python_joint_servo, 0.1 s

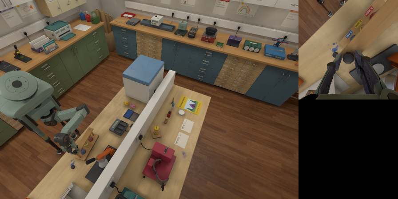R joints -37 108 66 98 68 110 148, 667 -125 163, 0 0 -100, 60 80 0, 38. Torso joints 590. Base. Camera 1416 -236 1384, -30 56 -77, 88 48 1
arm.servo_j([-0.641, 1.887, 1.154, 1.707, 1.179, 1.914, 2.580])
arm.gripper.move(0.038)
torso.move(0.590)
base.move(0.000, 0.000, 0.000)

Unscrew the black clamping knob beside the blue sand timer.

arm.servo_j([-0.637, 1.882, 1.150, 1.708, 1.184, 1.920, 2.619])
